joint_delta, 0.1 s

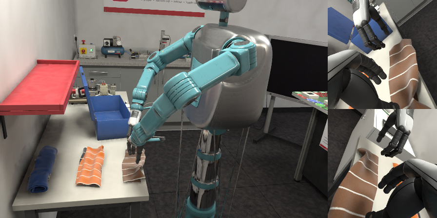R joints 51 37 -94 95 51 -26 3, 376 -72 95, 3 5 -100, 42 91 5, 49, tips 15 15 125, 21 79 125, 4 79 125. L joints 77 32 -132 88 -4 5 73, 390 104 96, 3 -9 -100, -25 96 -9, 50, tips 15 -14 124, 21 -80 125, 4 -80 125. Torso joints 539. Base. Camera 512 1192 768, -20 -91 -37, -98 19 6

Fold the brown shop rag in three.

R556477431458633533375501t500500500i500500500m500500501 L517454465444491570497501t500501500i500500500
